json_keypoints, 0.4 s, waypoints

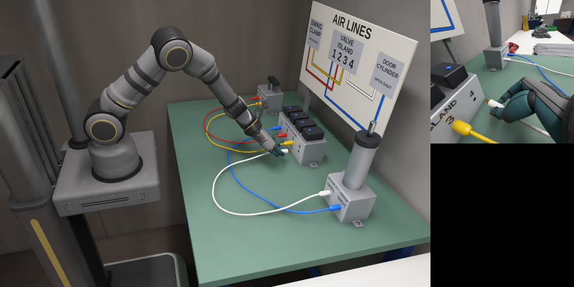R 588 2 49, 71 13 -69, 1 -98 -18, 3, tips 17 28 105, 13 51 106, 6 38 53. Base. Camera 198 -746 655, 17 80 -58, 98 -21 0
{"arm": {"points": [502.4, -12.9, 131.7, 587.7, 14.0, 50.8, 587.8, -9.1, 46.7], "thumb": [16.6, 28.3, 104.7], "index": [13.0, 50.7, 105.6], "middle": [5.7, 38.0, 52.9]}, "base": [0.0, 0.0, 0.000]}

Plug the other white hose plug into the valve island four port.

{"arm": {"points": [514.6, -14.8, 127.2, 600.4, 9.0, 46.1, 600.3, -10.7, 42.6], "thumb": [16.5, 37.7, 101.8], "index": [14.2, 42.0, 102.7], "middle": [5.7, 38.1, 52.9]}, "base": [0.2, -0.2, 0.000]}
